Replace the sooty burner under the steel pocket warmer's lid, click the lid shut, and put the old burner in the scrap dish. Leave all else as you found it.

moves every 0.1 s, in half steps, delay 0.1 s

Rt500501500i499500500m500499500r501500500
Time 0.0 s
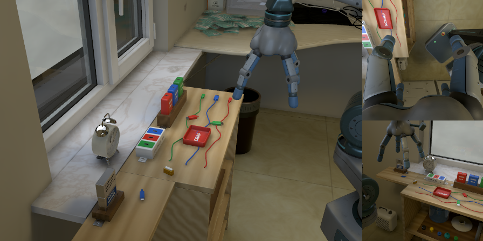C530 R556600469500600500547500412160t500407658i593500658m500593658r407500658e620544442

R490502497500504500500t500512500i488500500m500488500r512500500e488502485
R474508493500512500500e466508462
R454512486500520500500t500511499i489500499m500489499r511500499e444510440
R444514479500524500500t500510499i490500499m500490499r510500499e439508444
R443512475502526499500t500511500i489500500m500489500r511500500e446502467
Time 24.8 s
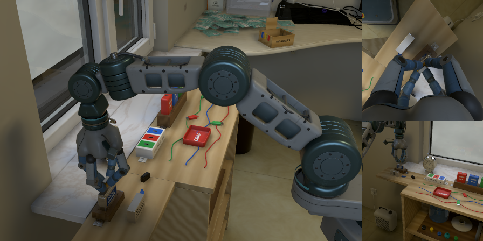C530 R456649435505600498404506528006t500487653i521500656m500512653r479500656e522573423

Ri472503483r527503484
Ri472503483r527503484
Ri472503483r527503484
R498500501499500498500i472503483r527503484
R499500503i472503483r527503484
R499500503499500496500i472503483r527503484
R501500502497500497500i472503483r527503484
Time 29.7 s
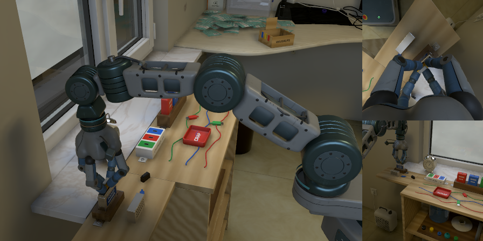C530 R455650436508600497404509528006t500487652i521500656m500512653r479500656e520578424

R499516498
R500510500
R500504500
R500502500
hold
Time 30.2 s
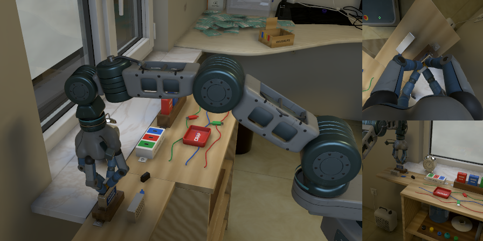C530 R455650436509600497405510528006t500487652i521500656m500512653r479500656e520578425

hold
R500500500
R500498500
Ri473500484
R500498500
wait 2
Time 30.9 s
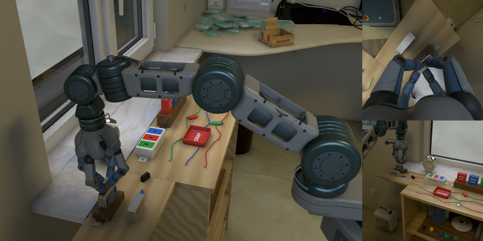C530 R455650436510599497405510528006t500487652i521500656m500512653r479500656e520578425

hold
Rt500504498i486500493m500491495r514500493
Rt500499500i501500500m500499500r501500500
Rt500498500i502500500m500502500r498500500
Rt500496500i504500500m500504500r496500500
Rt500496500i504500499m500504499r496500499
Ri503500500m500503500
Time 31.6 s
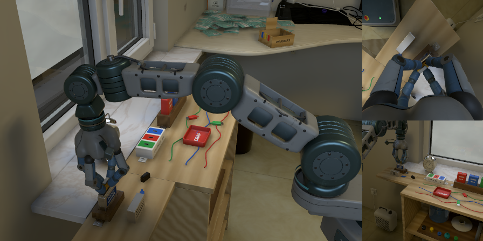C530 R455650436510599497405510528012t500484652i525500657m500515653r476500656e520578425

Rt500494502m500507502r497500500
Rt500492504i502500501m500509503r497500501
R499498498501500502500t500492504i502500501m500509504
R501496497502500506500t500494503m500507503
R502494499504498509500t500496502m500505502r498500501
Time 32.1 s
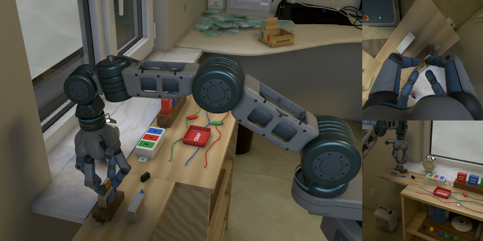C530 R455650435509600497405509528032t500474656i528500657m500525656r472500657e521576424

R502494499504498509500
R502494499503500507500i501500500
R502494499503500507500t500499500
R502496499502498506500
hold
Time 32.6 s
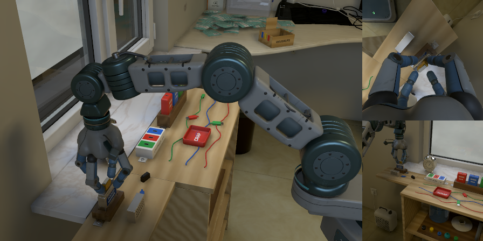C530 R456648435501600500404501527039t500471658i529500657m500529657r471500657e525570422

R500500500
hold
hold
R500502500t500512500i489500500m500488500r511500500
R500506500t500505500i496500500m500495500r505500500
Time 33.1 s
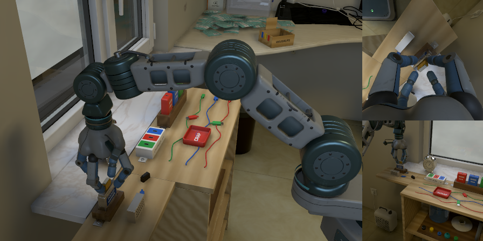C530 R456648435501600500404501527035t500473658i528500657m500527658r472500657e525569422

Rt500506500i495500500m500495500r505500500
Rt500506500i495500500m500495500r502500500
Rt500506500i495500500r501500500
Rt500506500i501500500m500495500
Rt500506500i501500500m500494500
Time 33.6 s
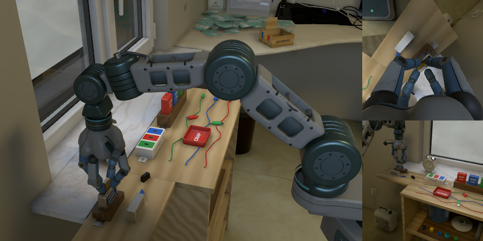C530 R456649435501600500404501527016t500483658i522500658m500518658r476500658e525570422

Rt500506500m500495500
Rt500506500m500495500
Rt500502499i498500499m500499499
Rt500511493i482500491m500483490r518500491
Rt500521485i467500480m500468477r533500480
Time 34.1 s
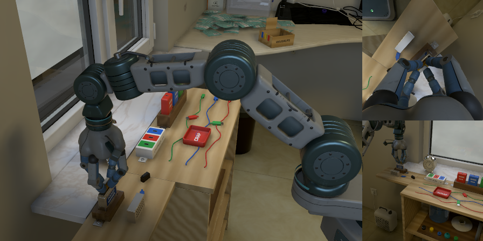C530 R456649435501600500404501527007t500488658i522500657m500514657r478500657e525570422

Rt500528479i459500470m500459467r541500470
Rt500527481i460500472r540500472
Rm500461468
Rt500526482
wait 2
R500506500
R500512500
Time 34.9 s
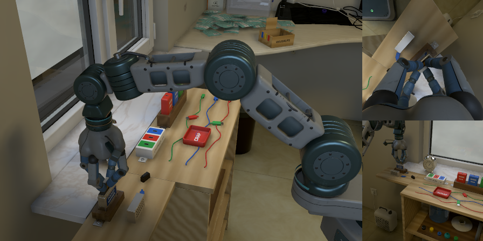C530 R456649435501600500404501527004t500490656i521500657m500513657r479500656e525570422

R500516500
R500522500
R498526501
R498528501
R498530501
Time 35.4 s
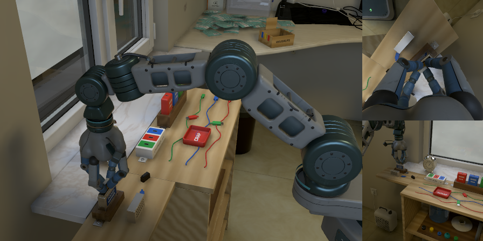C530 R456650435500600500404500527004t500489656i521500657m500513656r479500656e525570422

hold
R498522501
R498514501
R498506501
R498500501
hold
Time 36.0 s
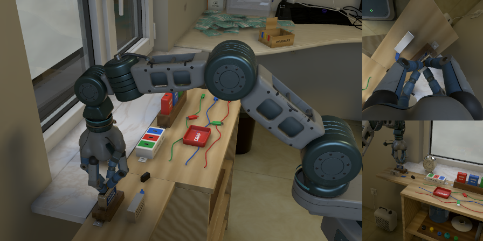C530 R456650435501600500404501527004t500489656i521500657m500513656r479500656e525570422

hold
R498498501
R498496501
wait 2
Rt500514492i478500488m500478487r522500488
Rt500500499i500500499m500500499r501500500
Rt500498500i502500500m500502500r498500500
Rt500496500i504500500m500504500r496500500
Rt500486500i510500500m500512500r490500500
Rt500484500i511500500m500512500r489500500
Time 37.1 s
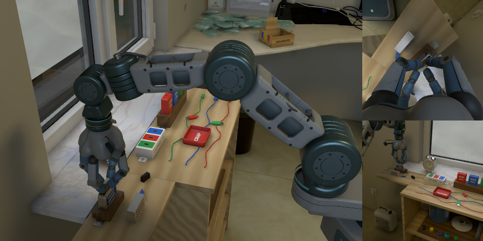C530 R455649435501600500404500527016t500483657i526500657m500518657r474500657e525570422

Rt500488500i506500500r494500500
Rt500496500i498500500r501500500
R502490499t500494500i502500500m500509500r498500500
R502472499
R507460497501494502500
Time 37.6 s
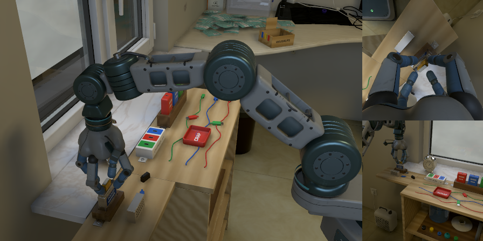C530 R456648435501600500404501527042t500469657i532500657m500530657r468500657e525569422

R517458495501484502500e523474504
R525468492500474500500e527470504
R531480492499468498500
R532492489499466498500
R535498491500464500500
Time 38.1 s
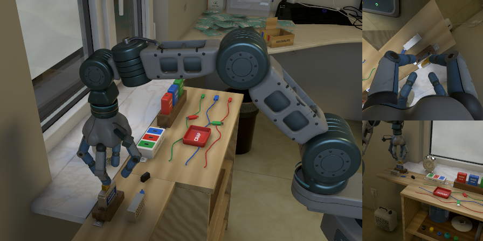C530 R461640434500600500400500508050t500466657i534500657m500535657r466500657e532561422

R536500492500464500500
R537504490500464500500
R534510489500464500500
R531518490500464500500
R526532494499466498500
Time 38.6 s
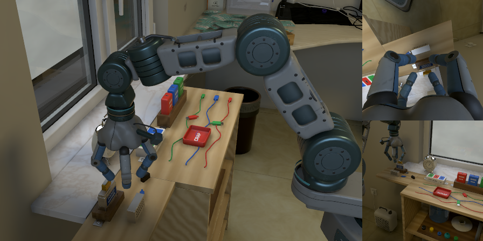C530 R470641431499600500403499475050t500466657i534500657m500535657r466500657e540555422

R519550495499466498500
R512556497500470500500
R506546498500480500500
R502528499500490500500
R500512500
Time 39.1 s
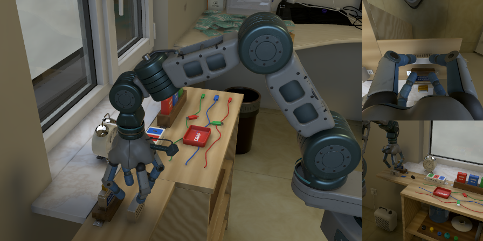C530 R474653430500600500412500452050t500466657i534500657m500535657r466500657e538557423

hold
hold
hold
R500518500
R500538500500502500500
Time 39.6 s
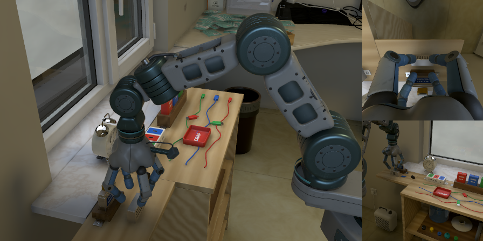C530 R474656430500600500413500451050t500466657i534500657m500535657r466500657e538557423

R500550500
R501550502t500504500i496500500m500496500r504500500
R503534501
R502518499t500504500r504500500
Rt500504500i496500500m500496500r504500500
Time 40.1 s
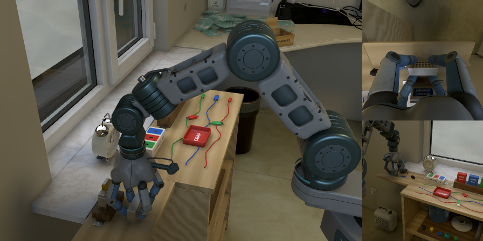C530 R474665430500600500412500452042t500470657i531500657m500531657r469500657e534560423

Rt500504500i496500500r504500500
Rt500504500i496500500m500497500r504500500
Rt500504500i496500500m500497500r504500500
Rt500499500i496500500m500496500r501500500
Ri496500500r499500500
Rt500504498i495500498m500495498r507500497
R500498500t500513495i483500492m500483493r519500492
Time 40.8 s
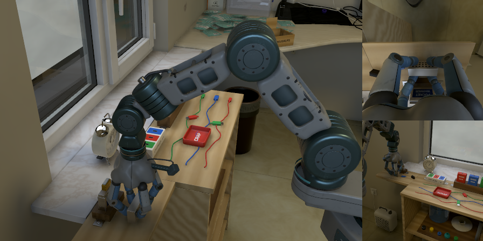C530 R474665430500600500412500452035t500473657i526500658m500527657r473500657e534560423

R500484500t500521491i472500484m500472485r530500484
R500468500t500521490i469500482m500470483r531500483
R500462500m500471483
R500468500t500519490i471500483
R500482500
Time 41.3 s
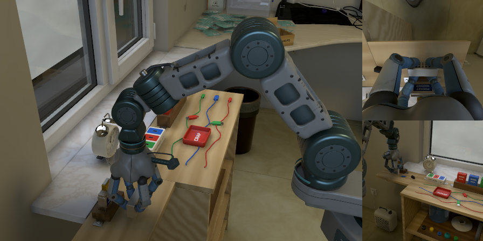C530 R474659430500600500412500452029t500477656i523500656m500524656r476500656e537558423

hold
hold
R500482500
R498460501
R494434502
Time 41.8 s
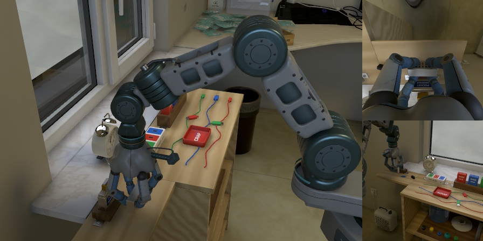C530 R474655430500600500412500452029t500477656i523500656m500524656r476500656e538556423

R486422503
R461430509
R436450517
R423476522499498498500
R426496520
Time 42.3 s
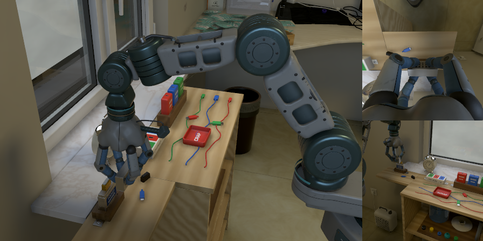C530 R464639433500600500412500452029t500477656i523500656m500524656r476500656e533561423

R450514515
R474524506
R492518501
hold
Ri472501483m501471483r530501482
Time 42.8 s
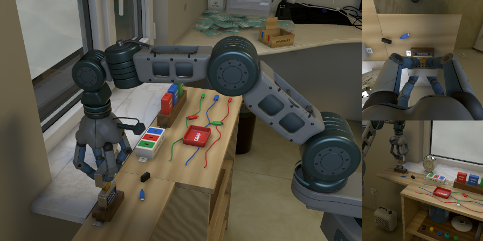C530 R455642435500600500413500451029t500477656i523500656m500524656r476500656e526568424

Ri472501483m501471483r530501482
Ri472501483m501471483r530501482
Ri472501483m501471483r530501482
Ri472501483m501471483r530501482
Ri472501484m501471483r530501483
Ri472502484m501471483r530502483
R500504500i472502484m501471483r530502483
R501514502501500504500i472502484m501471483r530502483
R503524501i472502484m501471483r530502483
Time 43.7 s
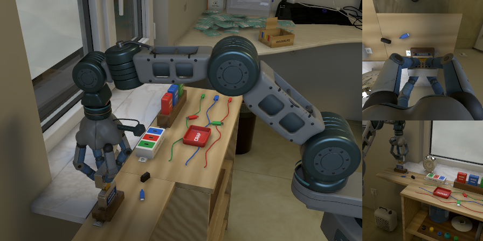C530 R455643435499600500413499451029t500477656i523500656m500524656r476500656e526568424

R503526501i472502484m501471483r530502483
R500524500i472502484m501471483r530502483
R499518498i472502484m501471483r530502483
R499510498i472502484m501471483r530502483
R500504500i472502484m501471483r530502483
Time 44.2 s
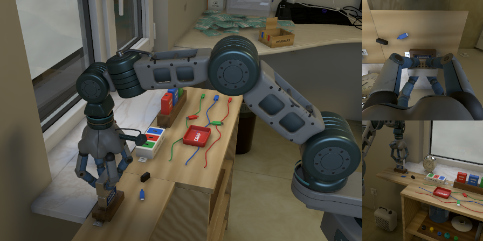C530 R456649435499600500413499451029t500477656i523500656m500524656r476500656e526568424

Ri472502484m501471483r530502483
Ri472502484m502471483r530502483
Ri472502484m502471483r530502483
R500500500i472502484m502471483r530502483
R500506500i472502484m502471483r530502483
R500512500i472502484m502471483r530502483
R500514500i472502484m502471483r530502483
R500518500i472503484m502471483r530503483
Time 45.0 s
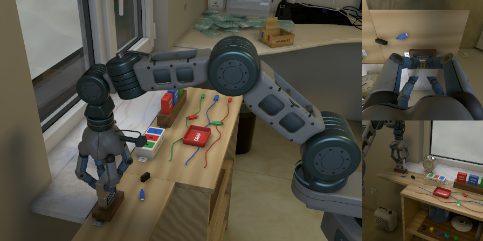C530 R456649435498600500413499451028t500477656i523500656m500524656r476500656e526568424

R500524500i472503484m502471483r530503482
R500526500i472503484m502471483r530503482
R500520500
R500510500
R500504500
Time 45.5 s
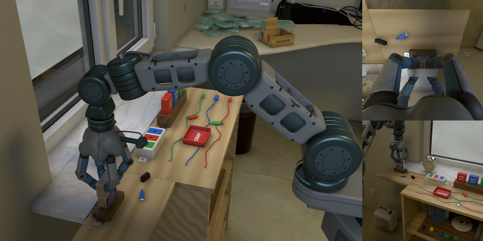C530 R456650435498600500413498451028t500477656i523500656m500524656r476500656e526568424

R500498500
R500496500
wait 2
Rt500510496i485500493m500485493r516500493
Rt500501500i499500500m500501500r500500499
Rt500498500i502500500m500502500r498500500
Rt500496500i504500500m500504500r496500500
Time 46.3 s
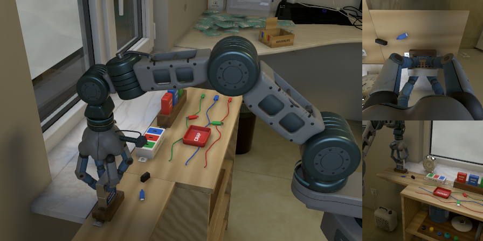C530 R456649435499600500413499451032t500475656i525500657m500527657r474500657e526568424

hold
hold
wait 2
R500490500t500496500i505500500m500503500r496500500
R500468500t500495501i506500501m500504501r495500501
R503442501500498500500t500495501m500504501
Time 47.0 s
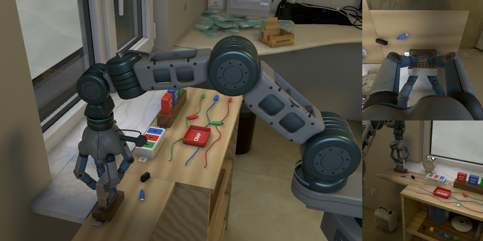C530 R456647435499600500413499451041t500470656i530500657m500530657r470500657e527568424

R504418505500494500500t500497501m500503501
R518418523500488500500i502500500r498500500
R537440550499484498500t500499500
R555468575501482497500m500501500
R561488585499480498500e549470549
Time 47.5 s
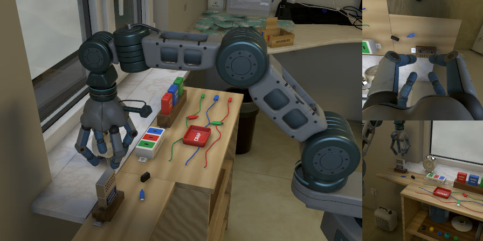C530 R461630442499600500418499443049t500466657i534500657m500534658r466500657e533561428

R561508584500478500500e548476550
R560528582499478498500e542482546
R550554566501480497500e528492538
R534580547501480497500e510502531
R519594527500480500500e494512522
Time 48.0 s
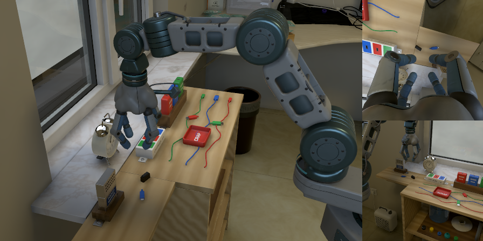C530 R475637462499600500430500429049t500466657i534500657m500534658r465500657e542558440

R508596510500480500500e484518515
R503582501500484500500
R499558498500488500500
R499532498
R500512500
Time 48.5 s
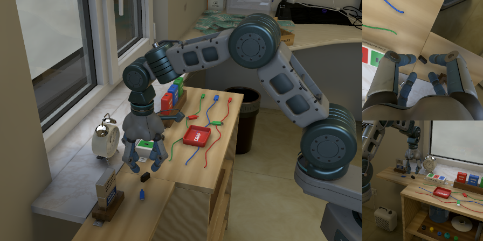C530 R477658464500600500441500419049t500466657i534500657m500534658r465500657e538562442

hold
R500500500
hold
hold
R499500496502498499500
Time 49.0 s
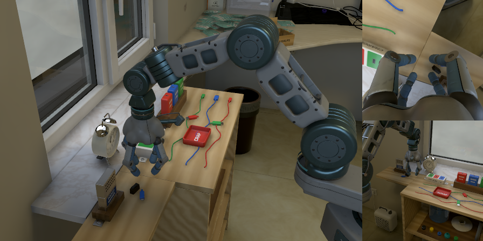C530 R477659464500600500441500419049t500466657i534500657m500534658r465500657e538562442

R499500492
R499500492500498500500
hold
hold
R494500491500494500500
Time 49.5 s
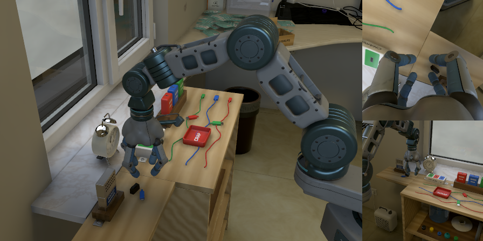C530 R477659463500600500442500418049t500466657i534500657m500534658r465500657e538562442

R490500480500488500500
R485500467499480498500
R480498461499474498500
R479498459500474500500
R481500462500476500500
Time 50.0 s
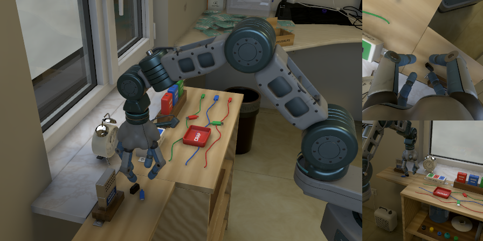C530 R473659456501600500456500410049t500466657i534500657m500534658r465500657e535563438

R487500473500482500500
R491500482500488500500
R496500489500494500500
hold
hold
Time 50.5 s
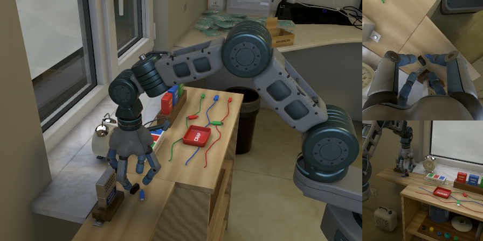C530 R470659451501600500467500406049t500466657i534500657m500534658r465500657e534564436

hold
R506512498
R511526496499498503500
R511536496
R506536500
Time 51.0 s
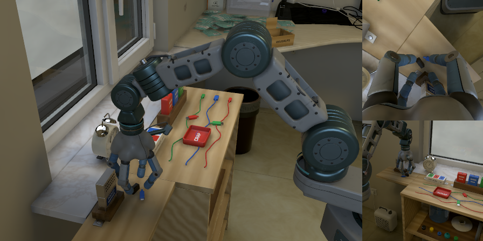C530 R472663450500600500468500405049t500466657i534500657m500534658r465500657e534564436

R497526503
R493512505t500505500i495500500m500494500r506500500
R491504506t500511500i489500500m500488500r512500500
R493502503t500511500i489500500m500488500r512500500
R494502502t500512500i488500500m500488500r512500500
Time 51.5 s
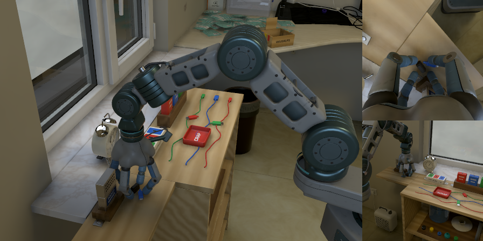C530 R471667451500600500467500405032t500475657i526500657m500525658r474500658e532566437

Rt500503500i497500500m500498500r503500500
Rt500503498i494500497m500493496r506500497
Rt500508495i488500493m500485491r512500493
Rt500513493i482500490m500478488r518500490
R502496499i486500492r514500492
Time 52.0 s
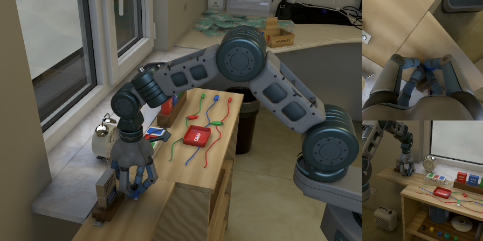C530 R470667451500600500467500405025t500478657i517500654m500522657r484500654e532567437

R504484499t500510496i493500497m500483492r509500496
R505470496t500511494m500481490r510500494
R505464496t500508496i506500503m500486493r505500497
R505468496i506500503m499486493
R502482499m499485493
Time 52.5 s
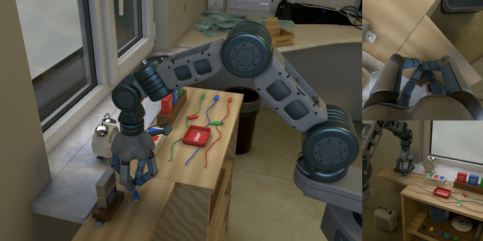C530 R471660451499600500467500405024t500478656i515500653m500522657r484500654e535563436

R500494500i496500498m499486494r505500498
hold
hold
R503478503500510500500
R509458512500520500500
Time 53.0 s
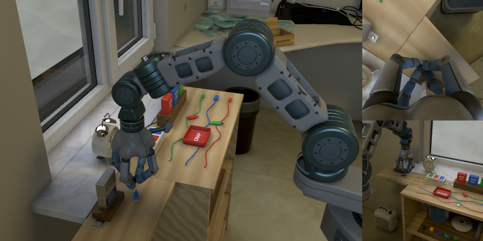C530 R472658451500600500465500406025t500478656i512500652m500522657r483500654e536562436

R526454539500526500500
R544468569500526500500
R556482588500526500500
R560494592499526498500
R560500592499526498500
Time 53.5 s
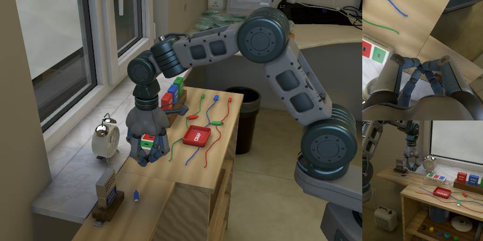C530 R483651468499600500444500417025t500478656i512500652m500522657r483500654e545557443

R561500594500526500500
R563500594502526499500
R563500594501526497500
R560500592499526498500
R561500594500526500500
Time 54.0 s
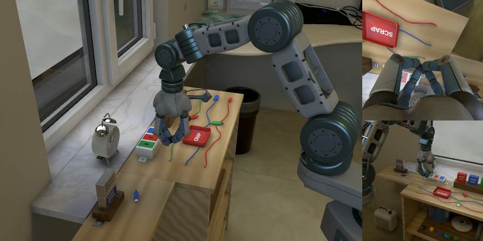C530 R499651492500600500427500432025t500478656i512500652m500522657r483500654e553557455

R563500594502524499500
R560500592502524499500
R556506588500526500500t500508497i498500499m500486493r504500498
R550514577500526500500
R532526548502518499500
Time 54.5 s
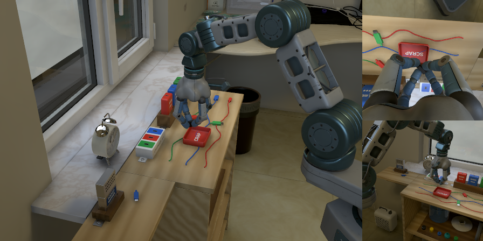C530 R514652515500600500413500451025t500478656i512500652m500522657r483500654e559560467

R514530520502510499500
R501520504t500509496i497500498m501485493r505500498
Rt500508496i498500498m501486493r504500498
R500500500
Ri499500499m501486493
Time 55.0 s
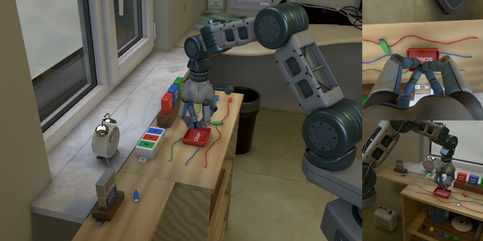C530 R516657518501600500411501455025t500478656i511500651m500522656r483500655e559561469

hold
R501506497
R501518497
R501532497499500503500
R502538499
R503536501
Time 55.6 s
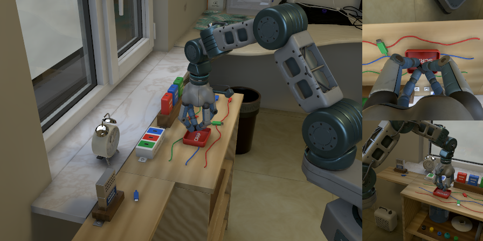C530 R516661518500600500411500455025t500478656i511500651m500522656r483500655e558563470

R502528499
R500518500
hold
hold
hold
